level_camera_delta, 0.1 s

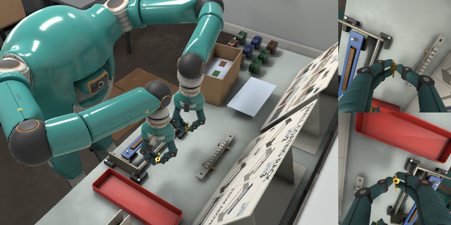R -36 765 639, -1 100 -2, -97 -1 23, 5, tips 0 -11 145, 12 11 146, -12 11 147. L 53 765 768, -1 100 1, 97 1 -24, 5, tips 0 12 145, 12 -11 147, -12 -10 146. Base. Camera 858, -1 68 74, 100 1 0

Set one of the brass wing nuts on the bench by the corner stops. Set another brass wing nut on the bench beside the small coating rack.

R519529491500523499495t500510496i500492497m500492497 L515528486499524499495t500490496i500508497m500507497 B500500500
